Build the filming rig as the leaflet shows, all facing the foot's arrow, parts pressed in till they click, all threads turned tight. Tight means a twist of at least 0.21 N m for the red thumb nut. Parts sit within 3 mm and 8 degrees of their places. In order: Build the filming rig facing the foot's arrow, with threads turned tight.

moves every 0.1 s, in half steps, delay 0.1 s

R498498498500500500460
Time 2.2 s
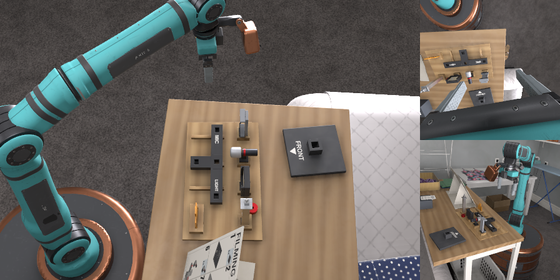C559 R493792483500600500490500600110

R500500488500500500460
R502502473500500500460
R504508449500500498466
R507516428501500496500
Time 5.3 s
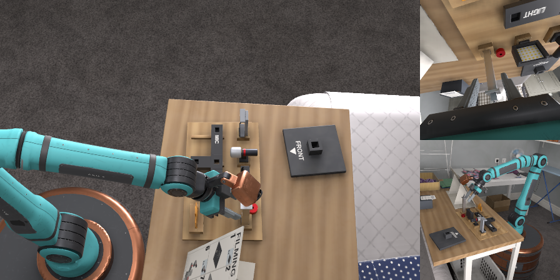C559 R513839396564577497503500600048

hold
R506506501
R514518500
R528532500502500500500
R535540501
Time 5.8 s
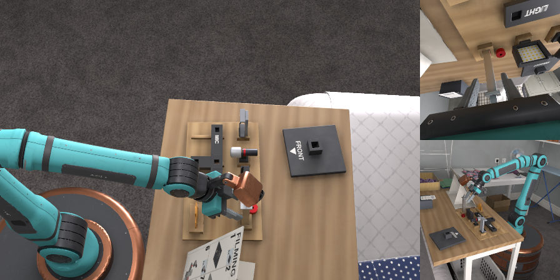C559 R515841396563577498503500600048

R535538501
R528534500
R520524499500500498500
R514518500
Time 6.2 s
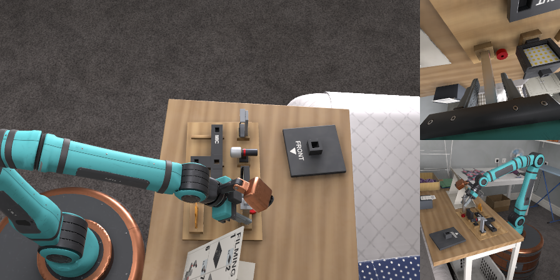C559 R521848396564577498503500600048

R508510499
R502502500
hold
hold
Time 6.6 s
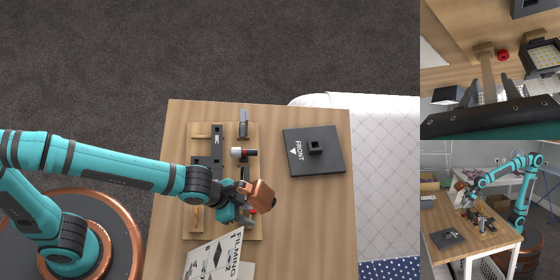C559 R523850396564577498503500600048

R498498500500500500460
R498498500500500500460
R498498500500500500462
hold
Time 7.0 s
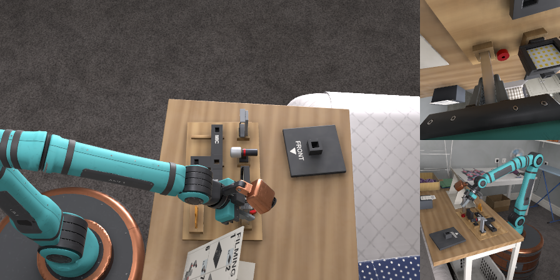C559 R523850396564577498503500600019

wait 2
R498494500
R498484500
R498472500
R498462500
R498460500
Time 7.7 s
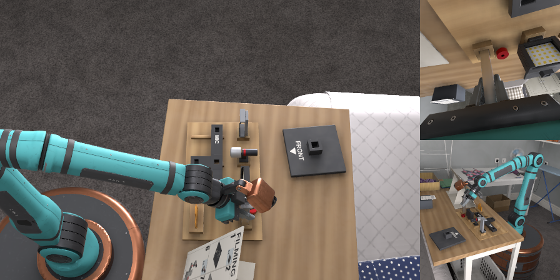C559 R523848396564577498503500600019

R498464500
R498474500
hold
hold
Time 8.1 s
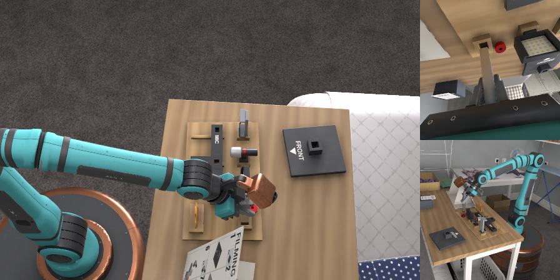C559 R523842396564577498503500600019

hold
R500482502
R507468505
R525452516
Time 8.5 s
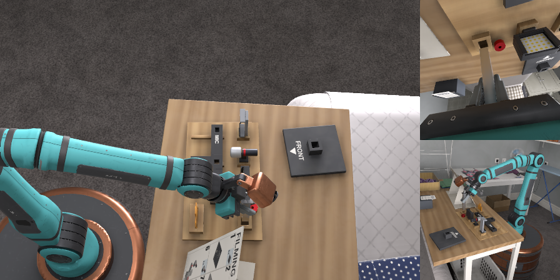C559 R523840396564577498503500600019

R543446532
R566444547500498500500
R578448559500496500500
R587454566500494500500
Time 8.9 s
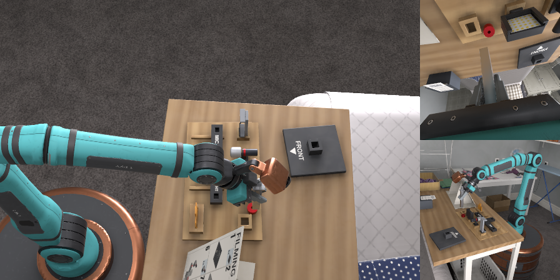C559 R532831402564577498503500600019

R588460574502494498500
R585468580502494498500
R580476587502494498500
R573484592
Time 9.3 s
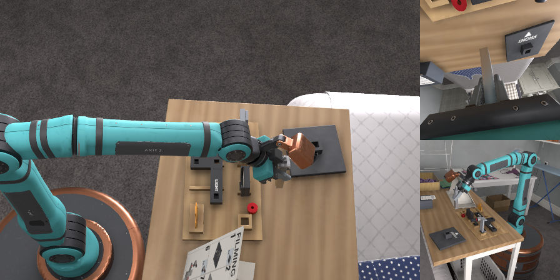C559 R549825416564577501499500600019

R569494597500494498500
R568502599502494498500
R568508599502494500500
R567514597502494500500
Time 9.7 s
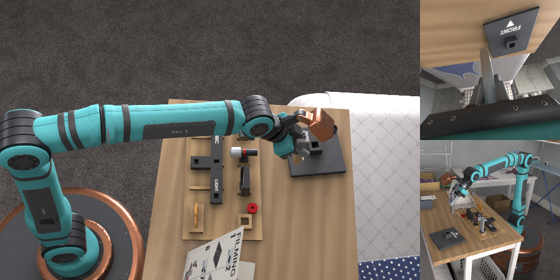C559 R562824434564577503496500600019

R567520595
R562532586502496498500
R554542573500496498500
R538548553
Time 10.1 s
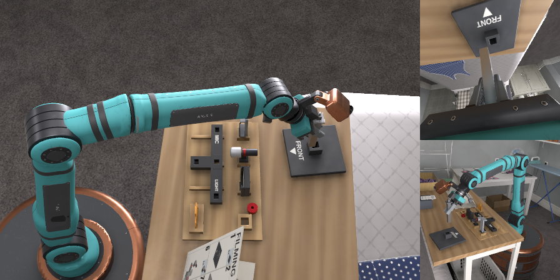C559 R575829451564577505493499600019

R523548531
R508538513502500500500
R501528504
hold
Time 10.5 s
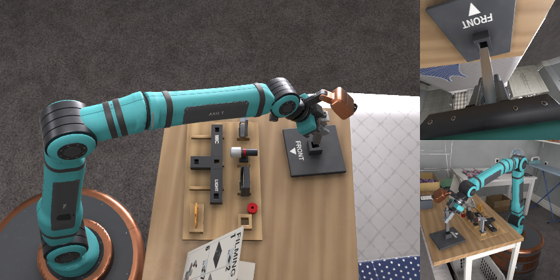C559 R579838457564577505493499600019

R498504498
hold
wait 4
R497494496
hold
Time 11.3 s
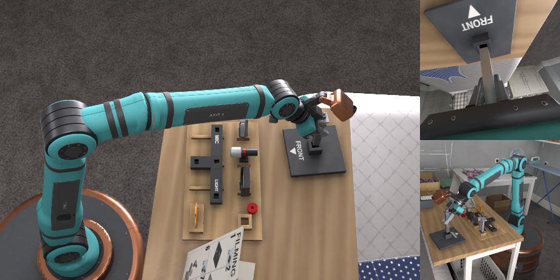C559 R579840457564577506493499600019

hold
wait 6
R498498498
R498500498
R500502498
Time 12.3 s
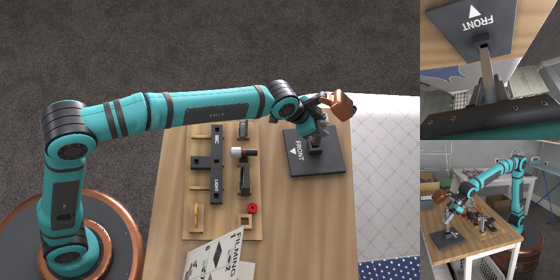C559 R579839456564577506493499600019

R500506498
R498508500
R498510500
R498510500
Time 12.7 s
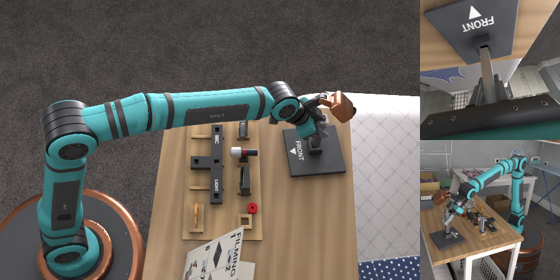C559 R579841456564577506493499600019

R498510498
R498510498
R498510498
R498510498
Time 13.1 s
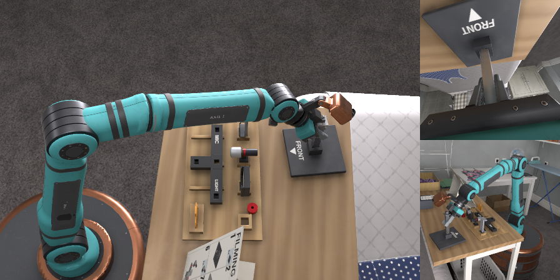C559 R579844456564577506493499600019

R498510498
R498510498
R498510500
R498510500
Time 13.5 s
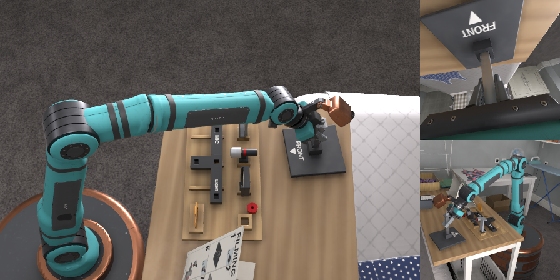C559 R579846456564577506493499600019

R498510500
R498510498
R500508498
R500506498
